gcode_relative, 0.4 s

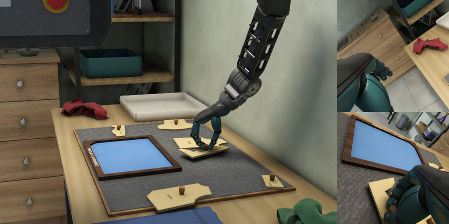R 213 -495 46, -1 -1 -100, 49 87 -1, 7, tips 16 36 124, 21 58 123, 5 58 121, -12 70 122. L 460 -4 332, 0 0 -100, -100 0 0, 96, tips 15 12 123, 21 -106 124, 4 -106 125, -13 -107 122. Base. Camera -971 -9 478, 93 -29 -25, -29 -96 1

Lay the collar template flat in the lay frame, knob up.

T1 G91 G1 X-0.7 Y0.0 Z22.4 A0.0 B0.0 C0.0 S0.0
